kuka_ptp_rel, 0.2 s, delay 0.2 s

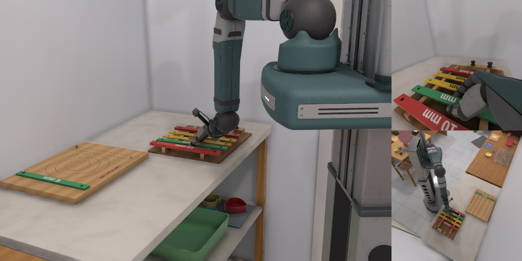R joints 66 80 98 -55 58, 327 -517 33, 66 -24 -71, -32 -95 2, 9, tips 15 30 124, 15 65 125, 7 43 70. Torso joints 817. Base. Camera 279 996 587, 2 -95 -32, -100 -2 -2

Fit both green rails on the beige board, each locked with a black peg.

PTP_REL {A1 -0.03, A2 -1.11, A3 0.89, A4 0.22, A5 0.02}
GRIP(0.0)
SET_middle({middle_x 0.1, middle_y 0.1, middle_z -2.0})
